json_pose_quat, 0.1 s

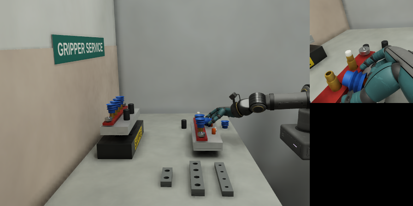R 552 155 87, 83 16 -53, 19 -98 0, 38, tips 13 5 105, 12 74 105, 5 37 63. Base. Camera 657 1385 413, 9 -98 -20, -100 -9 -3
{"arm": {"position": [0.552, 0.155, 0.087], "rotation": [0.047, -0.871, -0.083, -0.482], "gripper": 0.038, "thumb": [0.013, 0.005, 0.105], "index": [0.012, 0.074, 0.105], "middle": [0.005, 0.037, 0.063]}, "base": [0.000, 0.000, 0.000]}

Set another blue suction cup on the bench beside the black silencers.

{"arm": {"gripper": 0.036, "thumb": [0.013, 0.007, 0.105], "index": [0.013, 0.072, 0.105]}}
